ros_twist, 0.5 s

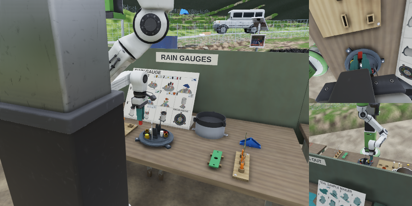R 604 182 101, 1 0 -100, 100 -6 1, 13. Base. Camera -340 -272 548, 88 35 -33, 36 -93 0

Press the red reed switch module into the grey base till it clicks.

twist: {linear: {x: 0.024, y: -0.209, z: 0.050}, angular: {x: 0.00, y: 0.00, z: 0.00}}
gripper: {position: 0.000}
cmd_vel: {linear: {x: 0.000, y: 0.000}, angular: {z: 0.000}}
